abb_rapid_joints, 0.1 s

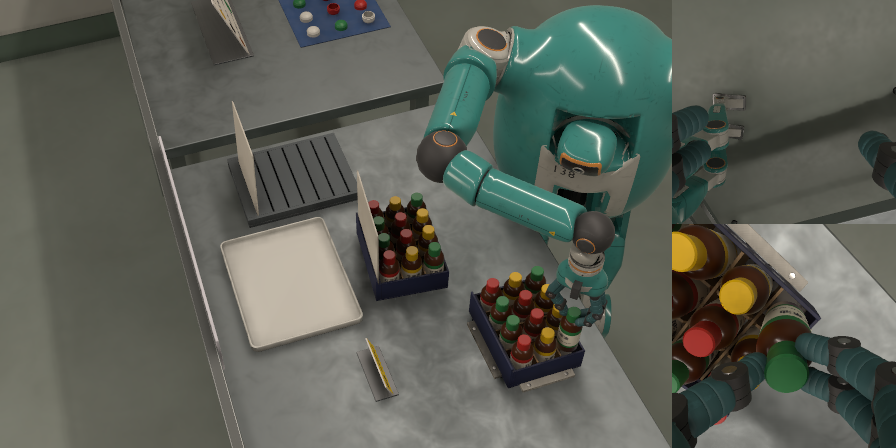R joints 98 34 -77 84 97 -87 -4, 474 -15 158, -2 1 -100, 29 96 0, 15, tips 0 -17 145, 12 15 147, -12 15 146. L joints 83 119 -65 113 -67 94 21, 296 483 287, -1 0 -100, 100 9 -1, 90, tips 0 54 146, 12 -53 147, -12 -53 147. Torso joints 484. Base. Camera 1572 -209 1619, -64 -15 -75, -18 98 -4
T_ROB_R: MoveAbsJ [98.1,34.3,-77.2,83.7,96.6,-87.0,-3.6], vmax, fine, tool0;
T_ROB_R: g_MoveTo 15.0;
T_ROB_R: Set_thumb [0.0,-17.0,145.0];
T_ROB_R: Set_index [11.5,14.9,146.7];
T_ROB_R: Set_middle [-11.5,15.3,146.2];
T_ROB_L: MoveAbsJ [82.6,118.8,-65.2,112.5,-66.6,94.3,21.3], vmax, fine, tool0;
T_ROB_L: g_MoveTo 90.1;
T_ROB_L: Set_thumb [0.0,54.4,145.6];
T_ROB_L: Set_index [11.5,-52.7,146.9];
T_ROB_L: Set_middle [-11.5,-52.9,146.7];
Set_torso [484.2];
Set_base [0.0,0.0,0.0];

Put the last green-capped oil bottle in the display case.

T_ROB_R: MoveAbsJ [96.5,33.8,-77.9,83.7,95.0,-85.6,-3.6], vmax, fine, tool0;
T_ROB_R: g_MoveTo 0.4;
T_ROB_R: Set_thumb [0.0,-0.3,138.0];
T_ROB_R: Set_index [11.5,1.4,142.1];
T_ROB_R: Set_middle [-11.5,4.1,141.9];
